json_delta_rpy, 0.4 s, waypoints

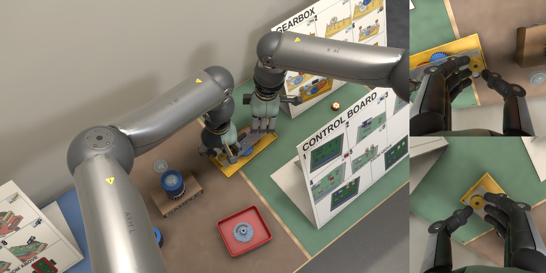R 619 -71 67, 0 0 -100, -96 27 0, 19, tips 0 -17 144, 23 20 146, 0 19 146, -23 18 146. L 557 72 68, -1 0 -100, -7 100 0, 15, tips 0 15 144, 23 -22 147, 0 -17 146, -23 -17 146. Base. Camera 157 172 961, 45 -7 -89, -25 -97 -5

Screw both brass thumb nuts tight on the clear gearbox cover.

{"right": {"position": {"x": 1.4, "y": -4.3, "z": 2.1}, "rotation": {"roll": -0.1, "pitch": -0.4, "yaw": 0.3}, "grip": 0.26, "thumb": {"thumb_x": 0.0, "thumb_y": -9.4, "thumb_z": 1.4}, "index": {"index_x": 0.0, "index_y": 5.2, "index_z": 0.3}, "middle": {"middle_x": 0.0, "middle_y": 5.1, "middle_z": 0.1}, "ring": {"ring_x": 0.0, "ring_y": 5.6, "ring_z": 0.4}}, "left": {"position": {"x": -2.8, "y": 0.6, "z": 0.5}, "rotation": {"roll": 0.2, "pitch": -0.1, "yaw": -0.1}, "grip": 0.24, "thumb": {"thumb_x": 0.0, "thumb_y": 9.7, "thumb_z": 1.5}, "index": {"index_x": 0.0, "index_y": -1.6, "index_z": -0.6}, "middle": {"middle_x": 0.0, "middle_y": -5.5, "middle_z": 0.6}, "ring": {"ring_x": 0.0, "ring_y": -5.2, "ring_z": 0.6}}, "base": {"forward": 0.0, "left": -0.1, "turn_left": 0.0}}
